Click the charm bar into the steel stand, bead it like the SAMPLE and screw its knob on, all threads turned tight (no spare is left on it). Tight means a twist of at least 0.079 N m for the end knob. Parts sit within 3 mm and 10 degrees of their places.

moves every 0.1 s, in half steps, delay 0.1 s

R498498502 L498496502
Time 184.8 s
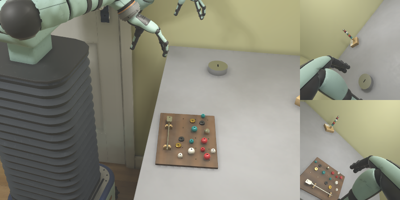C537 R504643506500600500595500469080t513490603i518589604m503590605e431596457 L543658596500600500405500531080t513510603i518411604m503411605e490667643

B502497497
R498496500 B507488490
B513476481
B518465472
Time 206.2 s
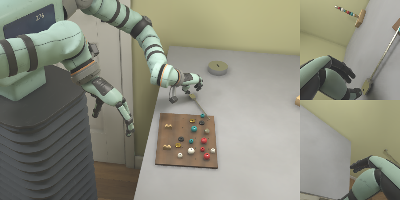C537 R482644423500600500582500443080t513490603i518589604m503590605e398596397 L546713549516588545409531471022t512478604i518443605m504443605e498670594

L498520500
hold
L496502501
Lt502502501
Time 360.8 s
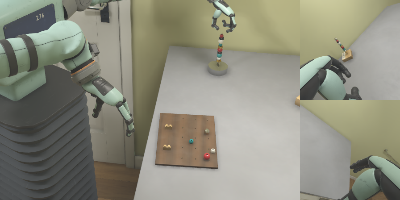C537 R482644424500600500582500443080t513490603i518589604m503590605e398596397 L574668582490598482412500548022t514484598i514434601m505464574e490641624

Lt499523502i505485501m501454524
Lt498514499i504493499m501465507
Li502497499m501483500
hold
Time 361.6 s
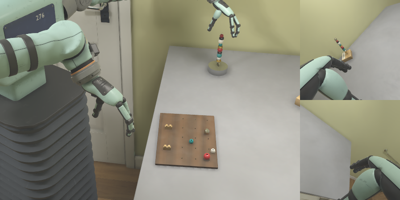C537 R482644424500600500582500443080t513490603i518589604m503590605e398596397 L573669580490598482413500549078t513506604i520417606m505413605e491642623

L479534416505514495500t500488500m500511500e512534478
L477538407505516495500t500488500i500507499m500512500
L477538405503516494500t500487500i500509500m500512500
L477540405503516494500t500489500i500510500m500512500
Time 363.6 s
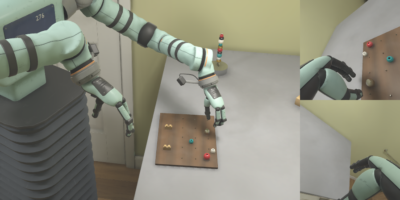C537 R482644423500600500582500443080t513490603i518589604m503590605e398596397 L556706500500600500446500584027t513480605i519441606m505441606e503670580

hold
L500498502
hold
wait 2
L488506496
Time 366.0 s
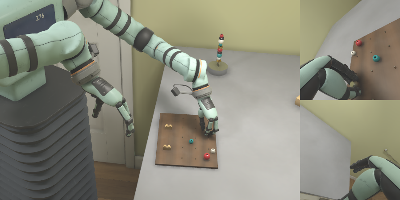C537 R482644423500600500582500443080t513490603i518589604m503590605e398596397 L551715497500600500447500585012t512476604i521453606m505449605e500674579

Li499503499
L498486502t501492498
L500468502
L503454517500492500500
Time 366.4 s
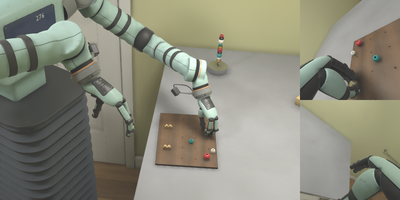C537 R482644423500600500582500443080t513490603i518589604m503590605e398596397 L551713497500600500447500585011t513474604i520451606m506449606e501673579

L509448544502482500500
L513448567500474500500
L517454580500468500500t501491497i499505498m499505497e492488551
L520458586500464500500t501489497i499506498m499506497e488486551
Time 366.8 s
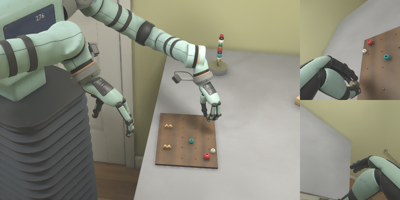C537 R482644423500600500582500443080t513490603i518589604m503590605e398596397 L554703508500600500434500575011t513474604i520451606m506449606e500669589

L520460586500462500500e490480551
L520460586502464500500e490476549
L520460586502464500500
L520460586500464500500i498505498
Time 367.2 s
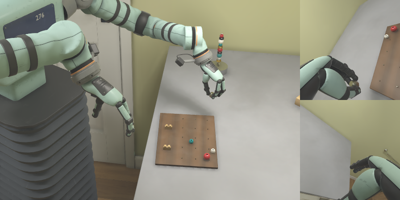C537 R482644423500600500582500443080t513490603i518589604m503590605e398596397 L559694528500600500416500554010t513474604i521452605m505449605e498664601

L520460588500464500500
L520460588502464500500
L520460588502462500500
L520460586502462500500
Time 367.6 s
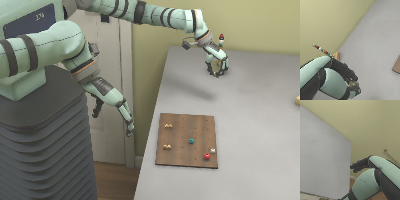C537 R482644424500600500582500443080t513490603i518589604m503590605e398596397 L564686547500600500404500529010t513474604i520452605m505449605e495657611

L520458586502464500500
L520458586500464500500e492474525
L518460586500464500500
L518462586502464500500
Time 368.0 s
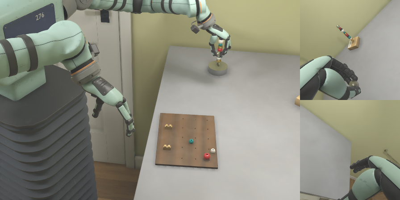C537 R482644424500600500582500443080t513490603i518589604m503590605e398596397 L569678566500600499400500501010t513474604i520452605m505449605e493650618

L520462588502462500500
L520470590502464500500
L520480588502466500500
L516492576502472500500
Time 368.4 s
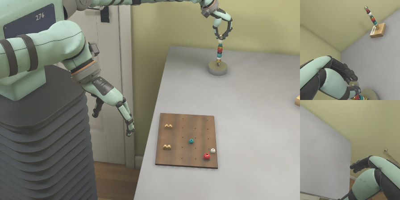C537 R482644424500600500582500443080t513490603i518589604m503590605e398596397 L574671586500600500404500474010t513474604i520452605m505449605e491644622

L511498557502480498500
L506500535500488498500
L502498514500494500500t501491498m500504499
Lt501492498i499504499
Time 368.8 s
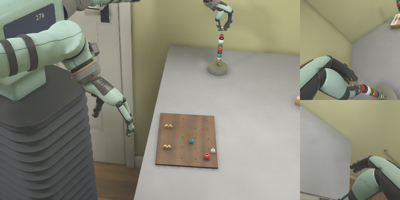C537 R482644424500600500582500443080t513490603i518589604m503590605e398596397 L577671597500600500408500462010t513474604i520452605m505449605e491643622

hold
hold
hold
hold
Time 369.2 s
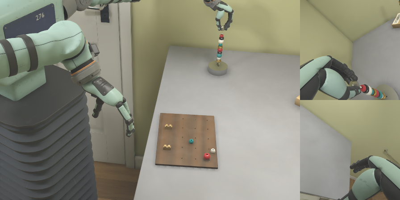C537 R482644424500600500582500443080t513490603i518589604m503590605e398596397 L577671597500600500408500461011t513474604i520451606m505449606e491643622

L494496499
hold
hold
hold
L498502498
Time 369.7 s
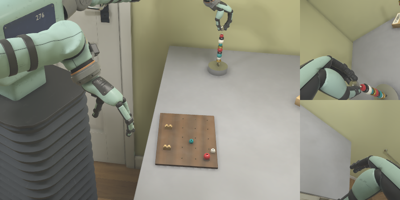C537 R482644424500600500582500443080t513490603i518589604m503590605e398596397 L577671597500600500408500461011t513474604i520451606m505449606e491643622

L501510496
L500510498
L498508500
L496506499
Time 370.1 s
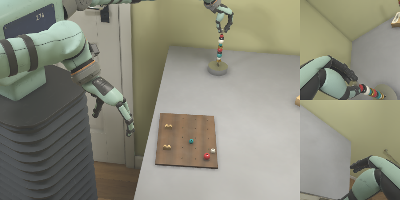C537 R482644424500600500582500443080t513490603i518589604m503590605e398596397 L577674596500600500408500461011t513474604i520451606m505449606e491645622

L496504499500500498500
hold
hold
Lt500490497i499505498m500505498
hold
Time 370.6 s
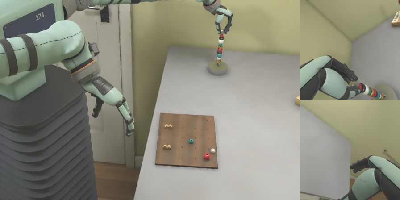C537 R482644424500600500582500443080t513490603i518589604m503590605e398596397 L577675597500600500408500461011t512474604i520452606m505449606e490645622

L496498499500506500500t501489497i499506498m500506497
L494500499500536500500i499505498e487514506
L494500499500568500500
L494500501500588500500
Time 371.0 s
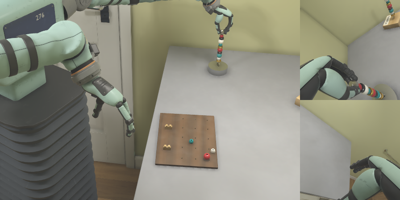C537 R482644423500600500582500443080t513490603i518589604m503590605e398596397 L577675596500600500402500479010t512473604i520452605m505449605e489646623

L496500501500598500500e494516499
L496500501500602500500
L498500500500604500500
L498500500500604500500e551494458
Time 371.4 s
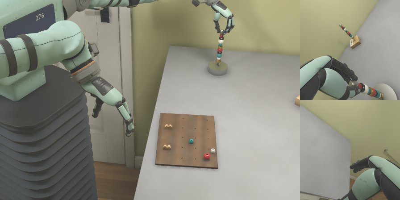C537 R482643423500600500582500443080t513490603i518589604m503590605e398596397 L577675597500600500420500559010t513473604i520452605m505449605e490649621

L498498500500602500500
L498498500500592500500
L498498500500578500500
L498498500500546500500
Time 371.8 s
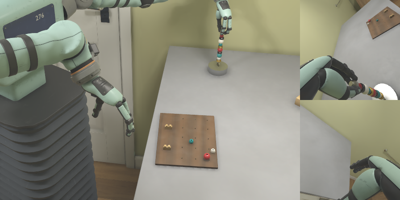C537 R482644424500600500582500443080t513490603i518589604m503590605e398596397 L577675597500600499476501597010t513473604i520452605m505450605e504642609

hold
L496498499
hold
hold
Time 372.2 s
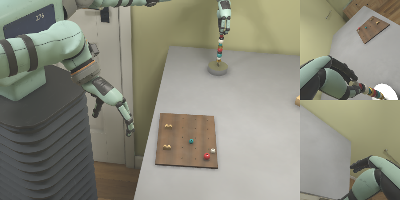C537 R482643424500600500582500443080t513490603i518589604m503590605e398596397 L577675597500600499482501598010t514474604i520452605m505450605e505641607

L498496498t499492498i499504499m500503499
Lt500497500i500501500m500501500
L498496500t500501500i500499500m500499500
Li500499500m500499500
L496496499t500501500i500498500m500498500
Lt500502500i500498500m500497500
Lt500503500i500496500m500496500
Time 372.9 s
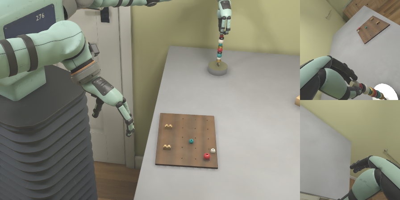C537 R482644423500600500582500443080t513490603i518589604m503590605e398596397 L577675597500600500482500598015t514476605i520450606m505448605e505641608

Lt500503500
Lt500501500i500496500
L496496499500484500500t499500500i500497500m500499500
L498496498500450500500
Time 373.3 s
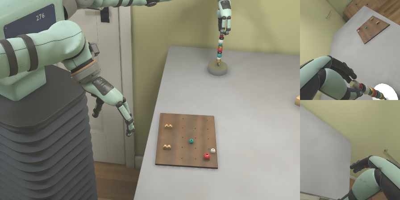C537 R482644423500600500582500443080t513490603i518589604m503590605e398596397 L577675597500600500481500598021t514479605i520445606m505444605e504642609

L496496499500420500500e436538558
L494496501500402498500i500499500m501499500
L496496499500394498500
L496496497498392498500e455500539
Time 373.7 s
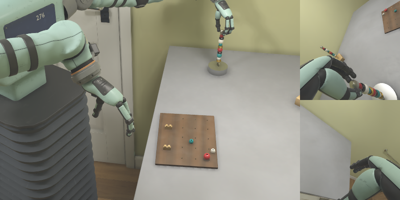C537 R482643424500600500582500443080t513490603i518589604m503590605e398596397 L577675597499600501426499567022t513478605i520444606m505444605e490647622

L499496496498392498500
L499496496498392498500e496480510
L498496498500392498500
L498494500500392498500
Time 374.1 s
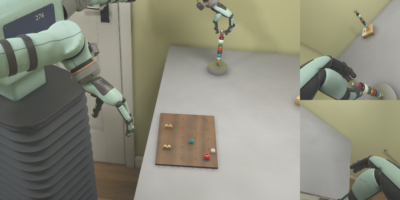C537 R482643423500600500582500443080t513490603i518589604m503590605e398596397 L577675596499600500400499491022t513478605i520443606m506443605e488643625

L498496502500392498500
L498496502500392500500
L498494500500398500500
L498494498502408500500
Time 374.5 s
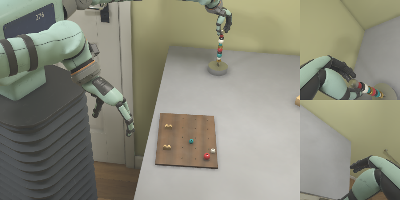C537 R482644424500600500582500443080t513490603i518589604m503590605e398596397 L577675597500600499439499420022t513478605i520443606m506443605e500641615

L496494499502432500500
L496494499502468500500
L496494499
hold
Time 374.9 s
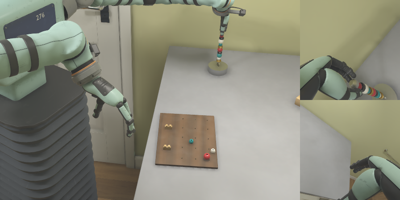C537 R482644423500600500582500443080t513490603i518589604m503590605e398596397 L577675597500600501476501403022t513478605i520443606m506443605e505641608

hold
Lt500493500i500506500m500505500
hold
Lt500493500i500506500m500505500
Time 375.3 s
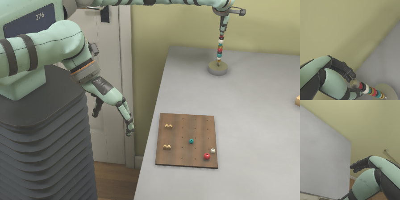C537 R482644424500600500582500443080t513490603i518589604m503590605e398596397 L577675597500600501475501403017t513476605i520446606m506445605e505641608

Lt500493500i500506500m500501500
Lt500495498i500503499m500502499
Lt501492497i499504498m499504498
Lt501490496i499505498m499505498
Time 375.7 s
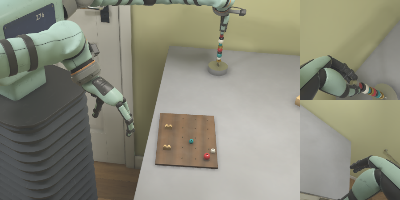C537 R482644424500600500582500443080t513490603i518589604m503590605e398596397 L577675597500600501475501403012t513473605i521449606m506447605e505641608

Lt501492497i499504498
L496496499500516500500m500504499
L496500501500550500500e473512532
L495502503498578500500i499504499
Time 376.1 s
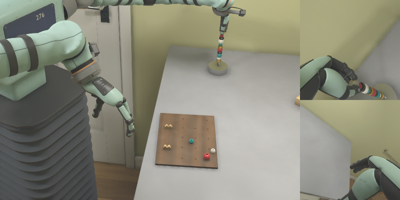C537 R482644423500600500582500443080t513490603i518589604m503590605e398596397 L577675597500600501470501404011t513472604i520449605m505447605e504641609

L496500501498596500500t500491497
L496500499500606500500t499490497i499505499m500504498
L498500500500608500500t499489497e446510546
L498500500500606500500m500505498
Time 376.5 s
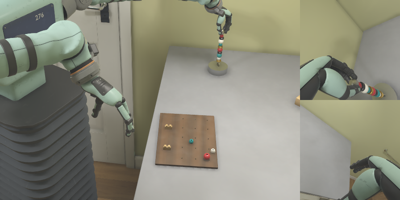C537 R481643424500600500582500443080t513490603i518589604m503590605e398596397 L577675597500600500411500455010t514472604i520449605m505448605e490641624

L498500500498606500500
L498498500498608500500
L498500500498608500500e511524484
L498500500498606500500
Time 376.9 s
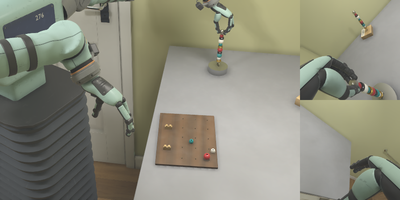C537 R482643424500600500582500443080t513490603i518589604m503590605e398596397 L577675597500600501403499525010t513472604i520450605m505448605e486644626

L498498500498606500500
L498498498500602500500
L498498498500592500500
L498498498500568500500
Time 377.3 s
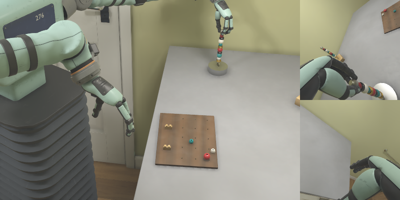C537 R482643424500600500582500443080t513490603i518589604m503590605e398596397 L577675597500600500450500587010t513472605i520450605m505448605e496644617

L497496495500534500500
hold
L496498499
hold
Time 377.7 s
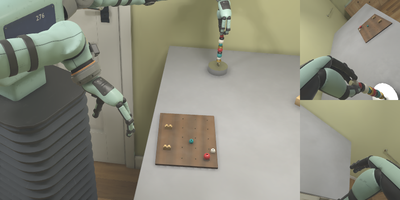C537 R482644423500600500582500443080t513490603i518589604m503590605e398596397 L577675597501600500479500598010t513472605i520450605m505448605e504641610

hold
L499496496t499490497m500503499
L499494496500494502500t500496499i500502500m500501500
L496496497500464502500t500501500i500499500m500499500
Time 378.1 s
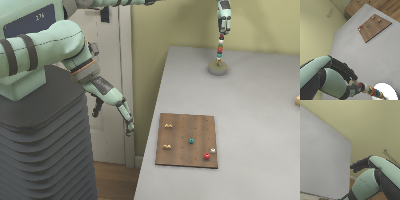C537 R482643424500600500582500443080t513490603i518589604m503590605e398596397 L577675597501600500479500598010t513472605i520450605m505448605e504640609

L496496499500430500500t500501500e442532555
L496496501500408498500t500501500i500498500m500498500
L496496499498396498500t500501500i500497500m500497500
L496496497498394498500t501503500i500495500m500496500e450494545
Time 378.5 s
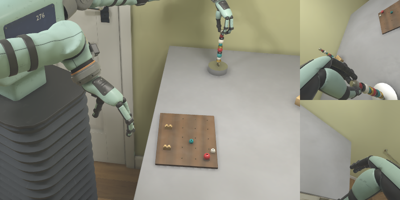C537 R482643424500600500582500443080t513490603i518589604m503590605e398596397 L577675597499600501437499578014t513475605i520449605m505447605e493645619

L496496497498394498500m500498500
L498496498498394498500t500502500
L498498498500394500500e512470498
L498496500500394500500
